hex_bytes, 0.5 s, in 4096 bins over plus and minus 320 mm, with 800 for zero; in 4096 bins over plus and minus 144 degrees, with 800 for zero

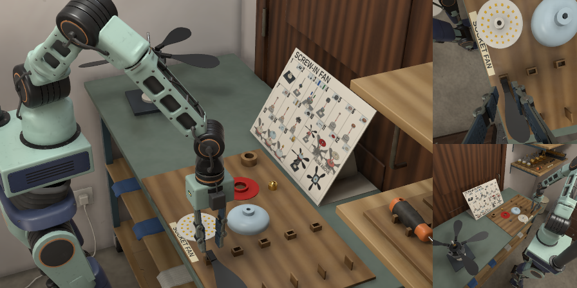R -21 1035 1180, 0 100 0, 92 0 40, 31. Base. Camera 1122, 0 54 84, 100 1 0

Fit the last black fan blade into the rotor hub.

7FB8068C5800800800C5E800800800
